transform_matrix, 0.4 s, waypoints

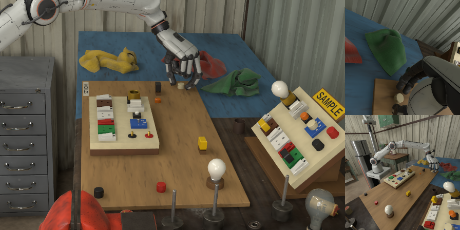R 847 155 35, 0 0 -100, 71 -70 0, 36, tips 21 37 176, 34 95 178, 9 95 178, -14 57 94, -30 55 85. Base. Camera 56 -1556 755, 37 83 -41, 92 -38 6
matrix: 0.702 0.712 -0.001 0.847 0.712 -0.702 0.000 0.155 -0.001 -0.001 -1.000 0.035; gripper: 0.036; thumb: 0.021 0.037 0.176; index: 0.034 0.095 0.178; middle: 0.009 0.095 0.178; ring: -0.014 0.057 0.094; little: -0.030 0.055 0.085
base: 0.000 0.000 0.000

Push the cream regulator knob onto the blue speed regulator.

matrix: 0.702 0.713 -0.001 0.847 0.713 -0.702 0.000 0.155 -0.001 0.000 -1.000 0.034; gripper: 0.026; thumb: 0.021 0.042 0.177; index: 0.034 0.089 0.178; middle: 0.009 0.088 0.178; little: -0.030 0.055 0.084
